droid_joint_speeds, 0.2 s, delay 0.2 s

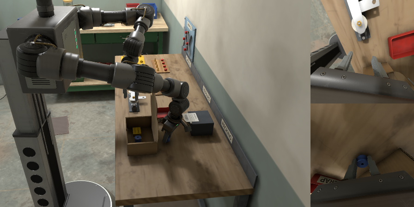R joints 80 0 -122 51 -59 26 -3, 556 -77 870, -23 13 -97, -50 -87 0, 31. L joints 92 18 -117 127 -67 -14 82, 369 152 965, -1 0 -100, 92 -40 -1, 56. Torso joints 862. Base. Camera 485 -1197 1742, 1 86 -52, 100 0 1

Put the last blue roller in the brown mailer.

[0.30, 0.12, 0.11, 0.38, -0.13, 0.04, 0.18, 0.77, 0.00, 0.01, 0.00, -0.01, 0.00, 0.01, -0.02, 0.49, -0.001, 0.000, 0.000, 0.00]
